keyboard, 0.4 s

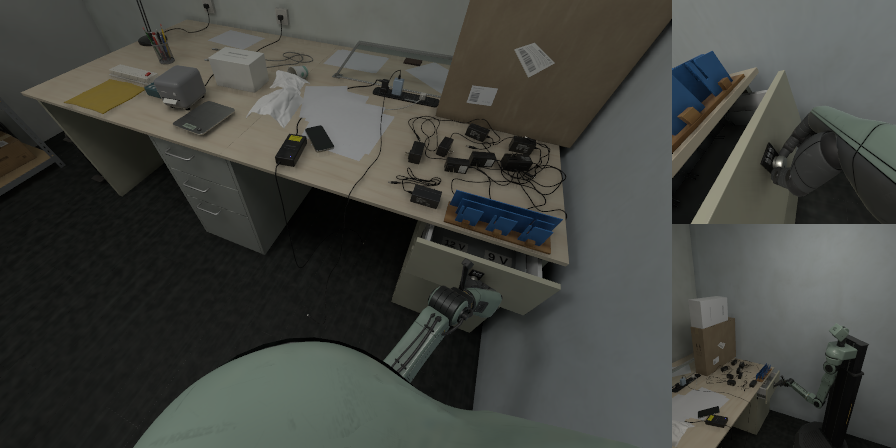R 417 778 388, 19 63 76, 90 21 -39, 8, tips 20 38 148, 21 75 150, 8 54 76, -14 52 68. Base. Head -18 52. Camera 858, 0 79 62, 100 0 0

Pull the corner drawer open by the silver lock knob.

> a34 s78 x8
